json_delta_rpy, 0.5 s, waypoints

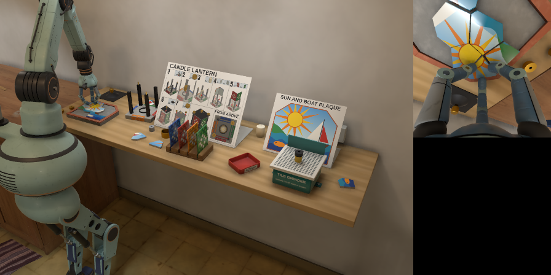R 400 189 40, 0 0 -100, -7 100 0, 25, tips 0 -20 147, 18 10 147, -19 11 147. Base. Camera -874 -1161 848, 76 41 -51, 47 -88 -2

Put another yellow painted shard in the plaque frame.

{"arm": {"position": {"x": 0.0, "y": 0.0, "z": 0.2}, "grip": 0.28, "thumb": {"thumb_x": 0.0, "thumb_y": -8.0, "thumb_z": -0.2}, "index": {"index_x": 7.0, "index_y": 4.0, "index_z": 0.0}, "middle": {"middle_x": -6.0, "middle_y": 3.0, "middle_z": -1.0}}, "base": {"forward": 0.0, "left": -0.1, "turn_left": 0.0}}
